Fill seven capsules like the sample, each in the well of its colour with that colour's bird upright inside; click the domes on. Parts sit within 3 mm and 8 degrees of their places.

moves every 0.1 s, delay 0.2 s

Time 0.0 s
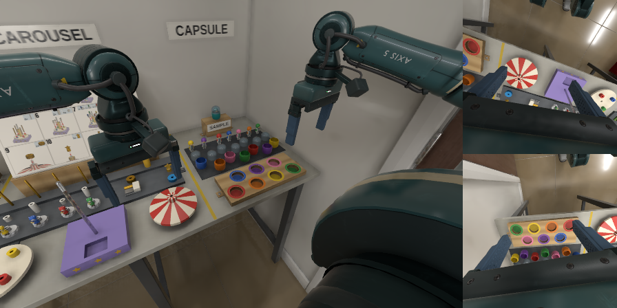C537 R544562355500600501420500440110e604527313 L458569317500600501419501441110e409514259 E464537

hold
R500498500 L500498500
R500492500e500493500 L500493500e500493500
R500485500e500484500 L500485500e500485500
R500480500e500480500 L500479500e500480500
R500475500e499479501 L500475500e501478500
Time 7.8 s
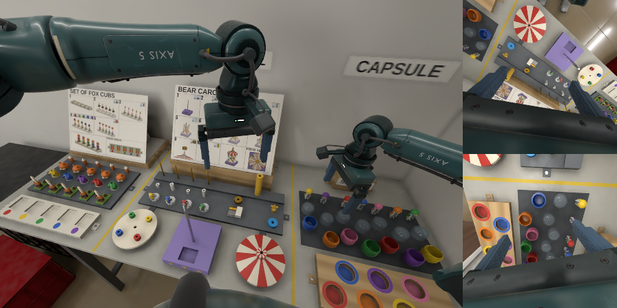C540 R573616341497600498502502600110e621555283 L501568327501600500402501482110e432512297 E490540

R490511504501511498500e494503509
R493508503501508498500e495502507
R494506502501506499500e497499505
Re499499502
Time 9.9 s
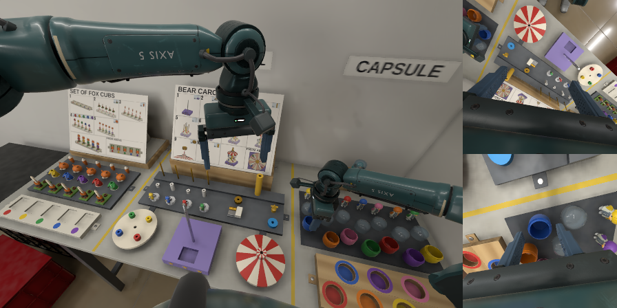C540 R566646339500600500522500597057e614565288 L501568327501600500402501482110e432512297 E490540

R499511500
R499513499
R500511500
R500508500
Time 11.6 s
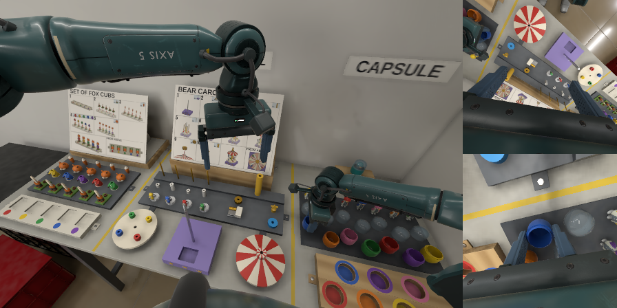C540 R566652339500600499522501597043e613567289 L501568327501600500402501482110e432512297 E490540

R505471488
R510477475500500500500
R515486464
R518495458
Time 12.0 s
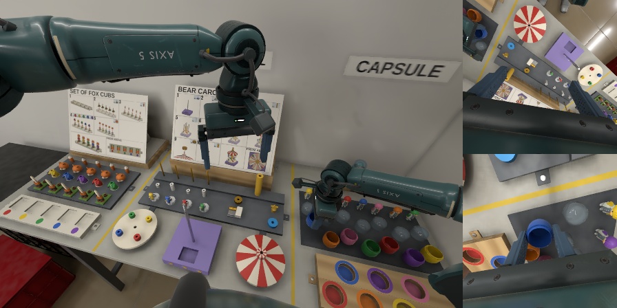C540 R567641335500600500523500597043e619561284 L501568327501600500402501482110e432512297 E490540

R518500458
R518504457
R517506459
R514508465500500499500
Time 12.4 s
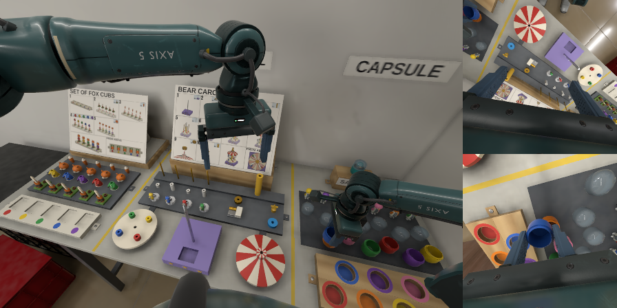C540 R575639317500600500522500597043e627551271 L501568327501600500402501482110e432512297 E490540

R511511473
R507512484
R503512493
R501507498
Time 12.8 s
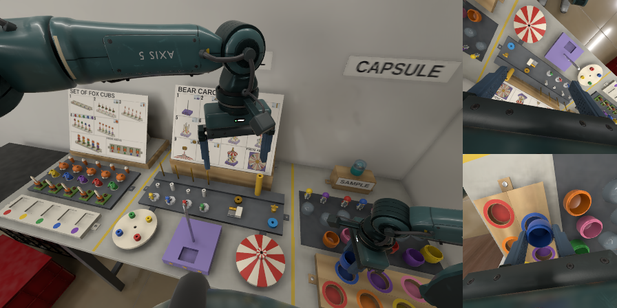C540 R581643303500600500522500597043e630546265 L501568327501600500402501482110e432512297 E490540

hold
hold
R499506500
R498512500
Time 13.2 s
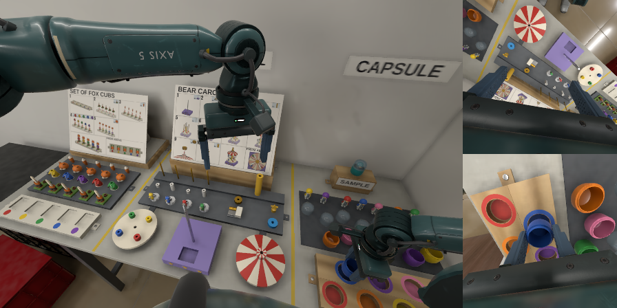C540 R581646302500600500522500597043e629546265 L501568327501600500402501482110e432512297 E490540

R498513500
R499511500
R500507500
R500503500500500500514
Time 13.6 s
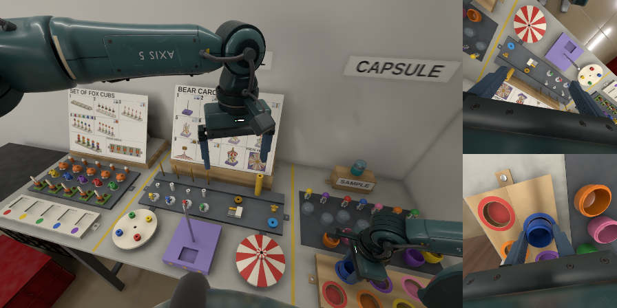C540 R581650302500600500522500597043e629550267 L501568327501600500402501482110e432512297 E490540

hold
hold
R501499500
hold
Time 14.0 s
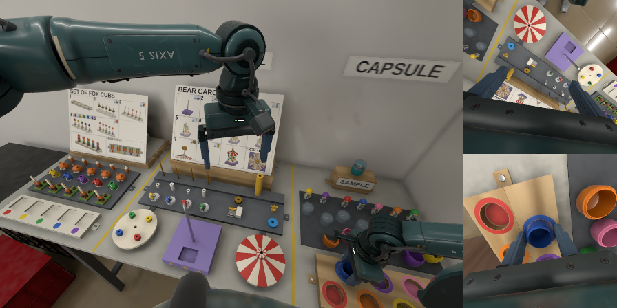C540 R581652302500600500522500597057e628550267 L501568327501600500402501482110e432512297 E490540

hold
hold
R500500501
hold
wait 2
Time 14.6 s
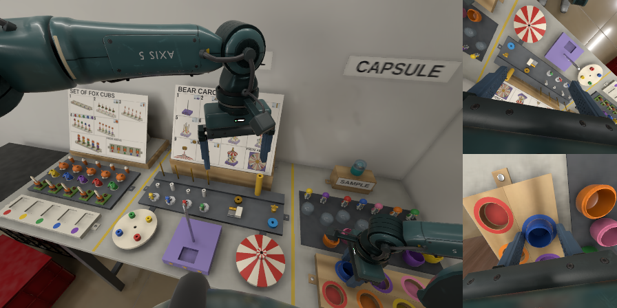C540 R581651302500600500522500597057e628550267 L501568327501600500402501482110e432512297 E490540

R500492500
R500484501
R499478508
R498477518
R497487531500500501500
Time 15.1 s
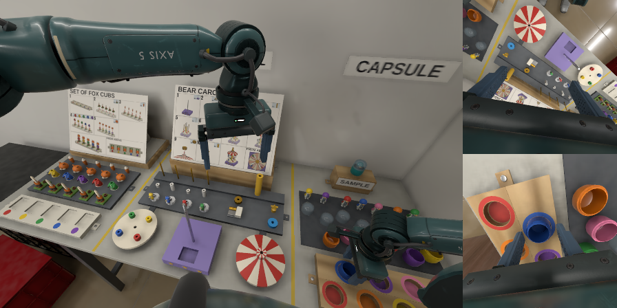C540 R581645303500600500523500597057e629547266 L501568327501600500402501482110e432512297 E490540

R496498540
R496504539
R496507532e490515520
R498509520
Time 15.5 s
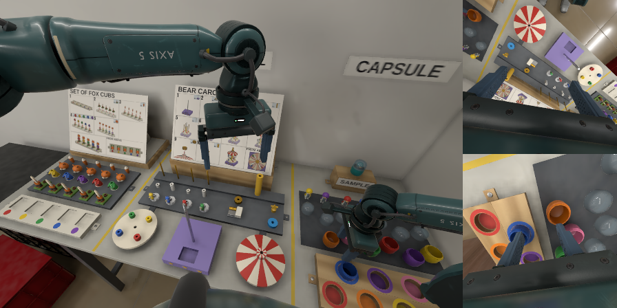C540 R579643319500600500522500597057e626553272 L501568327501600500402501482110e432512297 E490540

R499508511
R500505504
R500502501
hold
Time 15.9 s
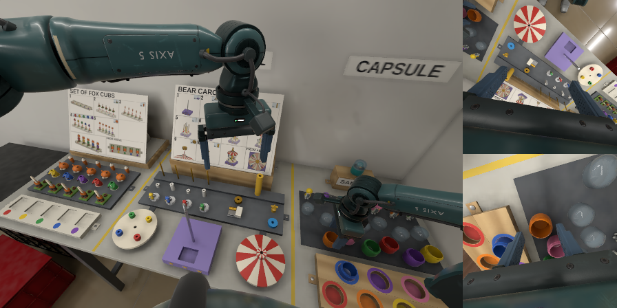C540 R578646325500600500522500597057e624556276 L501568327501600500402501482110e432512297 E490540

hold
R500506500
R500511501
R500513501
R499511500
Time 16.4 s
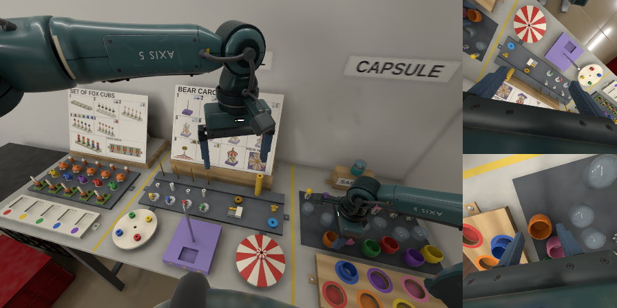C540 R578648325500600500522500597057e623557277 L501568327501600500402501482110e432512297 E490540

R500508499
R500504500500500500482
R500502501
hold
